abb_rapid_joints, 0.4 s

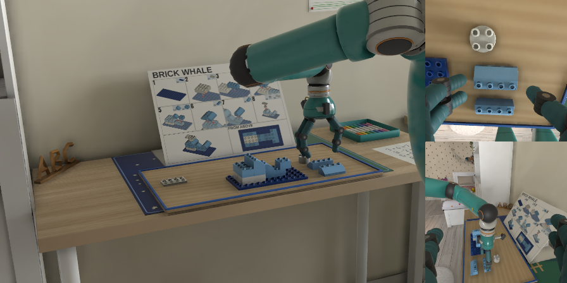R joints 27 58 6 134 107 -46 61, 397 -116 1122, 33 94 -12, 94 -32 6, 126, tips 0 -75 146, 12 74 147, -12 74 147. L joints 75 48 -68 103 -104 87 -25, 434 125 800, -7 1 -100, -8 -100 0, 72, tips 0 46 145, 12 -44 146, -12 -44 146. Torso joints 455. Base. Camera -735 942 1228, 89 -38 -27, -41 -91 -5
T_ROB_R: MoveAbsJ [27.0,57.9,6.3,134.0,107.4,-46.2,61.4], vmax, fine, tool0;
T_ROB_R: g_MoveTo 126.1;
T_ROB_R: Set_thumb [0.0,-74.9,145.6];
T_ROB_R: Set_index [11.5,73.6,146.7];
T_ROB_R: Set_middle [-11.5,73.6,146.7];
T_ROB_L: MoveAbsJ [75.2,47.5,-67.6,102.5,-104.1,87.3,-25.3], vmax, fine, tool0;
T_ROB_L: g_MoveTo 72.4;
T_ROB_L: Set_thumb [0.0,45.7,145.0];
T_ROB_L: Set_index [11.5,-43.8,146.4];
T_ROB_L: Set_middle [-11.5,-43.8,146.2];
Set_torso [455.1];
Set_base [0.0,0.0,0.0];

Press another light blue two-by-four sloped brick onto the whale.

T_ROB_L: MoveAbsJ [74.2,47.1,-68.3,101.8,-105.3,86.1,-25.5], vmax, fine, tool0;
T_ROB_L: g_MoveTo 72.8;
T_ROB_L: Set_thumb [0.0,46.0,145.0];
T_ROB_L: Set_index [11.5,-43.4,146.4];
T_ROB_L: Set_middle [-11.5,-43.4,146.2];
Set_base [-0.1,-0.1,0.0];
